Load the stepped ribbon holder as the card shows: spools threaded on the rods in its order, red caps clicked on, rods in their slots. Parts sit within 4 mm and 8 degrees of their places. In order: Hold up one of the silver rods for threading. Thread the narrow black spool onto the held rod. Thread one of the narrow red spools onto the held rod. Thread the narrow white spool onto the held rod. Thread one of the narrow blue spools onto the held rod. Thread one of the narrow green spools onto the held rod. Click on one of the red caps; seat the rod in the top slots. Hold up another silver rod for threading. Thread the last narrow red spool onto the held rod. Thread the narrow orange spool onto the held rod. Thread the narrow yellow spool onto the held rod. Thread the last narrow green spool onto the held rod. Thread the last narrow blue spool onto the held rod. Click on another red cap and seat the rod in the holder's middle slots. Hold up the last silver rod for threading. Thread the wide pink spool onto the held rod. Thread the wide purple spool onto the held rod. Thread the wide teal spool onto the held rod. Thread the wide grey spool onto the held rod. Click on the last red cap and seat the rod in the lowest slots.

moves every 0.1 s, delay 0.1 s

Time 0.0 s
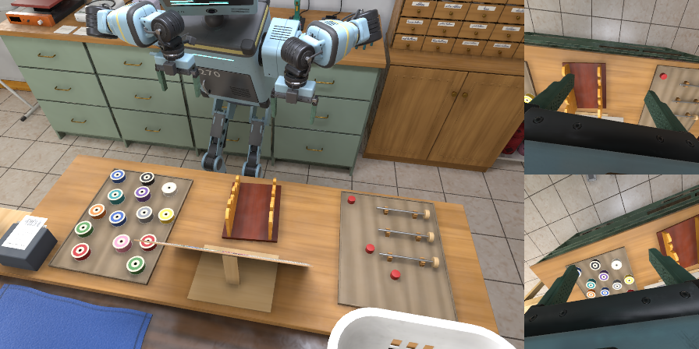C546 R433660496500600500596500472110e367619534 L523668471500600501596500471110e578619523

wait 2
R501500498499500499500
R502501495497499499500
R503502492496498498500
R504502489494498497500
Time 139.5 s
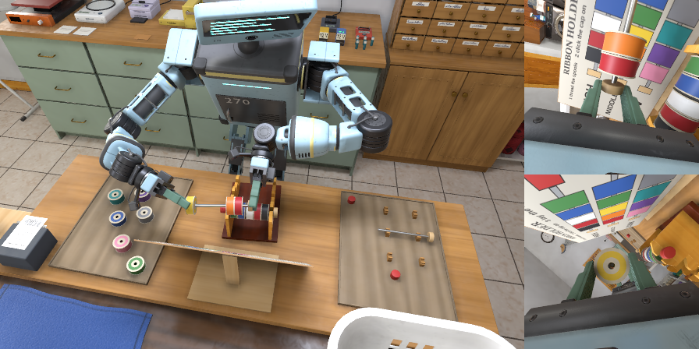C546 R452689400587529460500582557050e374695490 L492690399483541410500591542030e578659445

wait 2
L491499500
L482499500e481497495
L474500500e474497493
L470500500
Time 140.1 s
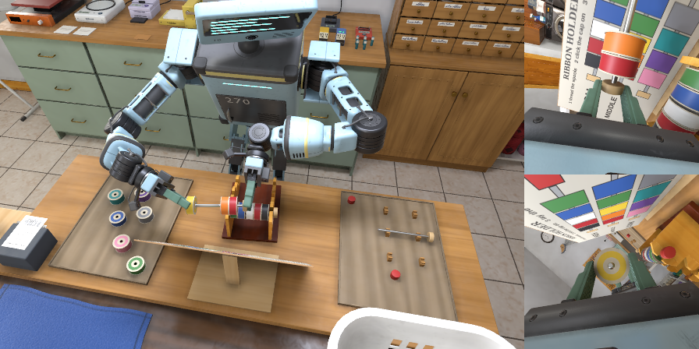C546 R452688400587529460500582557050e374695490 L487690399483541410500591541030e574658444

L469501500
L471498500
L477500500
L483500500
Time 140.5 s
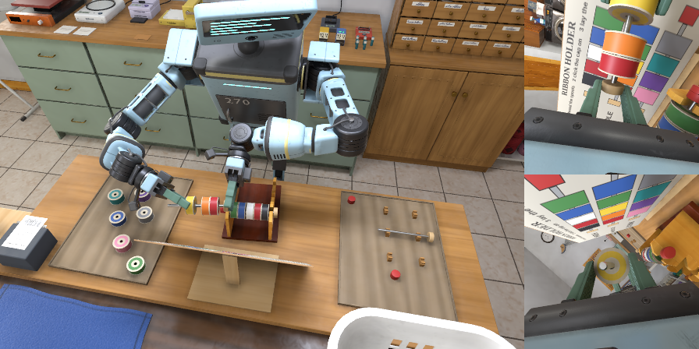C546 R452689400587529460500582557050e374695490 L474690398484541410500591542030e561659441

L491500500
hold
hold
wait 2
R500500500500500500512
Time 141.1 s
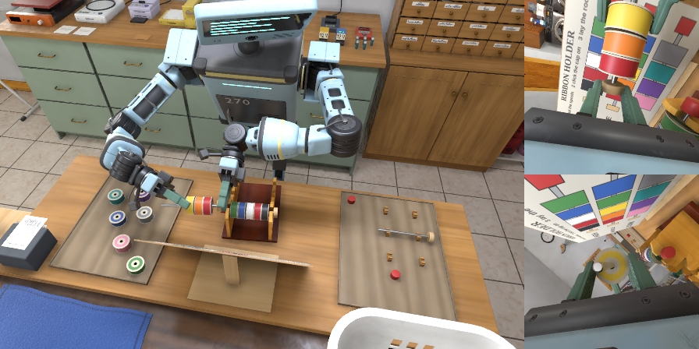C546 R452689400587529460500582557050e374695490 L471690398483541410500591542030e557659441

L500499500
hold
hold
hold
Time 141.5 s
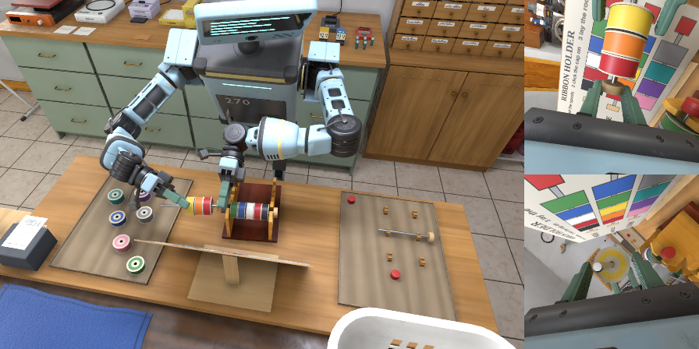C546 R452689400587529460500582557062e374695490 L471690398483541410500591542030e557659441

hold
R490496504 L511500500
R478494508499499502500 L524500500
R471498507497496509500 L535500500
R469505502494493517500 L540500500e540497507
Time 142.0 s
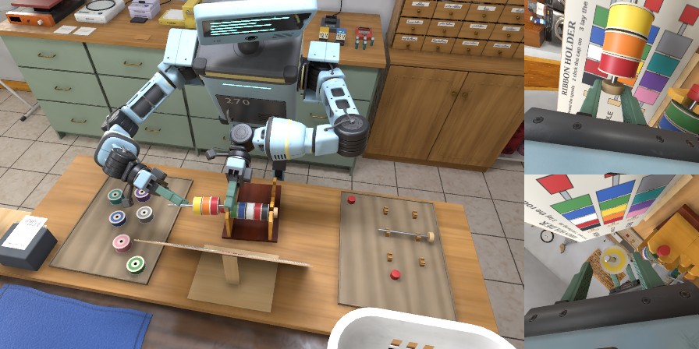C546 R445687402587531460497583556062e372694492 L478690398483541410500591542030e562659441

R472512494491491522500 L543500500e542496510
R477517488490489525500 L543500500e543497513
R480518485490488527500 L542501500
R479518485490489527500 L540500499
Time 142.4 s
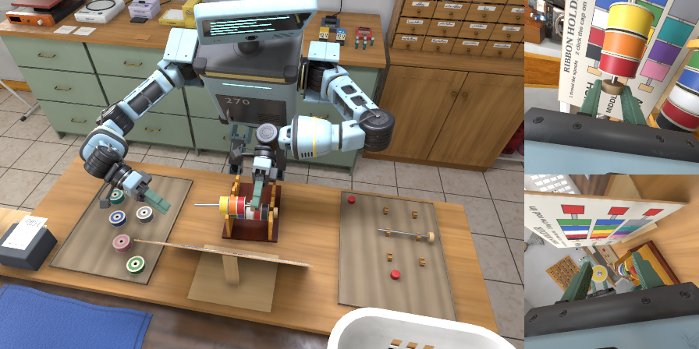C546 R434693398578553466461583541062e370687490 L496690399483541410500591541030e580658446

R479520485490490527500 L532501500
R478517485489489527500 L522500500
R477517484489489527500 L511500500
R477517484489489527500
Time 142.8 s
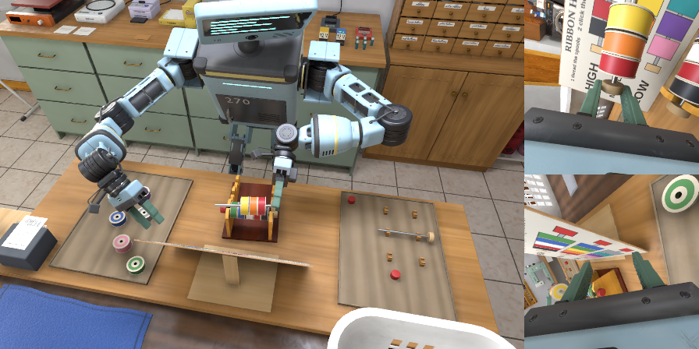C546 R425701392557575467426564518062e374679483 L509691399483541410500591542030e594658452

R477516484489489527500
R477515483489490527500 L500499500
R477515483489490526500
R478516484490490526500
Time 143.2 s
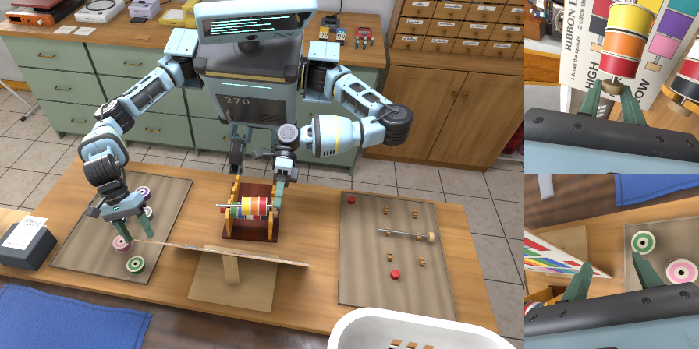C546 R415708384530586460405531495062e377675480 L509690399483541410500591542030e595658453

R481524486491491522500
R486532489493493516500
R492531494496497509500
R497523498
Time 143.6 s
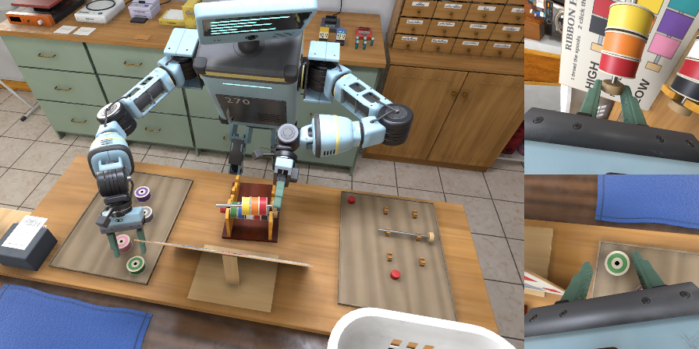C546 R407720378510587452402501481062e378676479 L509690399483541410500591542030e595658453

R500512500
R501505501500500500500
hold
hold
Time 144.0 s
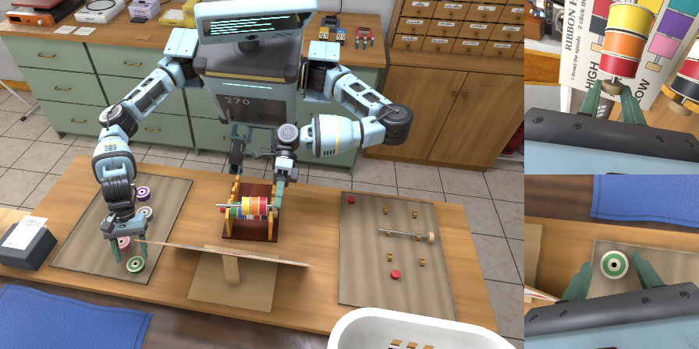C546 R407724378509586451402500481062e379679479 L509690399483541410500591542030e595658453

R499511500
R499522499
R500525499
R500520500 L500500500
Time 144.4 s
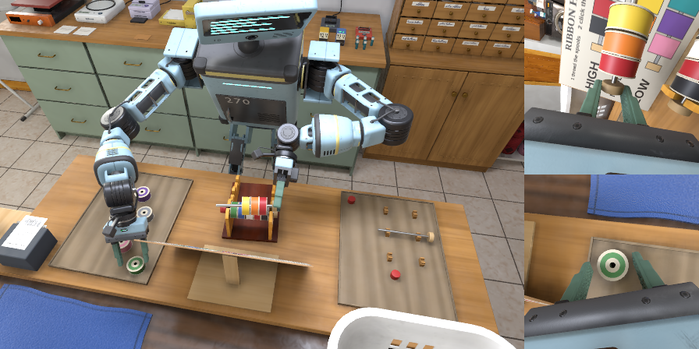C546 R407730378509587451402500481062e380681479 L509690399483541410500591542030e595658453

R500512501
hold
hold
hold
R500500500500500500460
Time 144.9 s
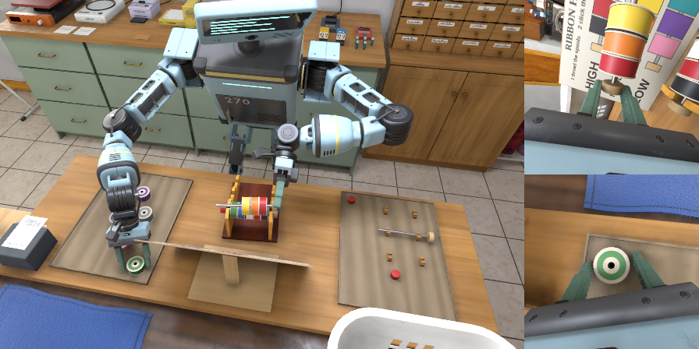C546 R407735378510586451402500481062e381684480 L509690399483541410500591542030e595658453

R500500500500500500460
R500500500500500500460
R500500500500500500490
R500500500500500500490
R500500500500500500490
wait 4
R500488500
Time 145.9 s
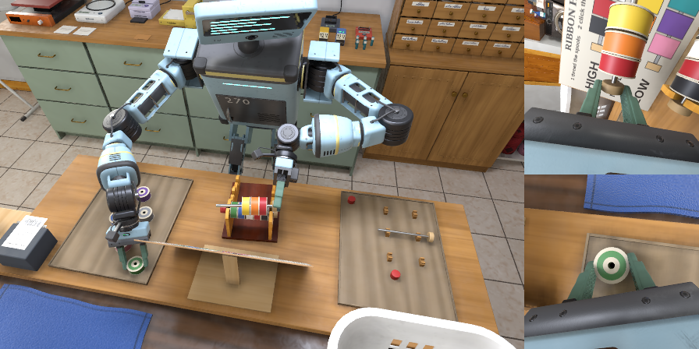C546 R407735378510586451402500481048e381684480 L509690399483541410500591542030e595659453

R502476501501500499500
R507465507503503493500
R514462515505506487500
R520464522508508480500
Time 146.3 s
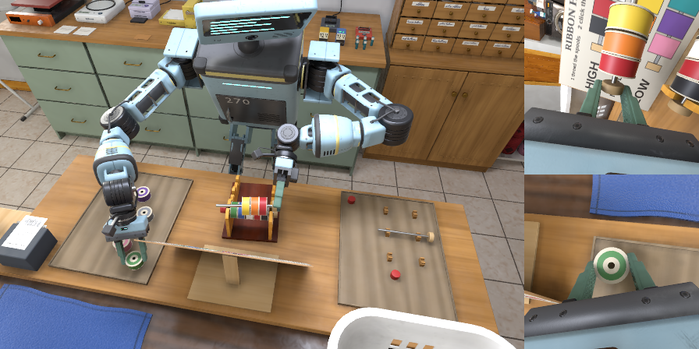C546 R408726379512587452402505483048e379680480 L509691399483541410500591542030e595659453

R525469527510509476500
R527471528511510474500
R527471527511511473500
R526473524511511472500
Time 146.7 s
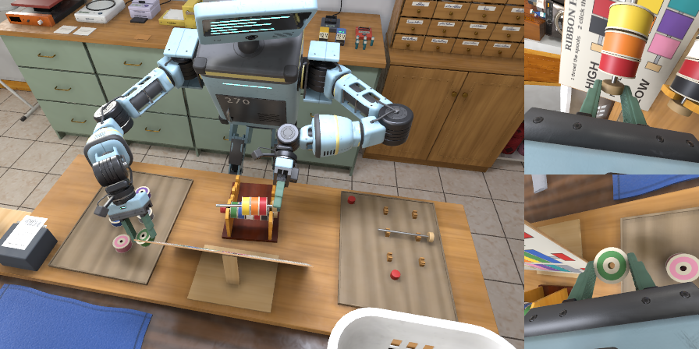C546 R418711390535585461407537499048e373678483 L509690399483541410500591542030e595659453

R525475520511511473500
R524478515511511473500e494507508
R524480511511510473500
R522483507511510473500
